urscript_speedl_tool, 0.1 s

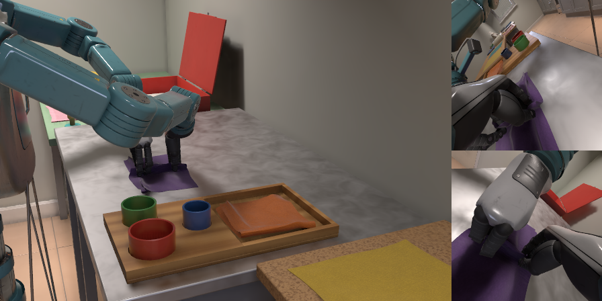R -136 484 1234, 0 100 1, -18 -1 98, 0, tips 16 40 123, 21 55 124, 4 52 124. L -220 483 1201, 1 100 0, -50 1 87, 0, tips 14 -37 123, 21 -53 125, 4 -52 124. Base. Camera 498, 0 34 94, 100 0 0

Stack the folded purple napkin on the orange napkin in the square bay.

speedl(in_tool([0.002, -0.001, -0.015, 0.00, 0.00, 0.00]), a=5) # right
rq_move(255) # right
set_thumb([0.000, 0.000, 0.000]) # right
set_index([0.000, 0.000, 0.000]) # right
set_middle([0.002, 0.013, 0.013]) # right
speedl(in_tool([0.002, -0.003, -0.012, 0.00, 0.00, 0.00]), a=5) # left
rq_move(255) # left
set_thumb([0.000, 0.000, 0.000]) # left
set_index([0.000, 0.000, 0.000]) # left
set_middle([0.000, 0.000, 0.000]) # left
set_base([0.000, 0.000, 0.00])
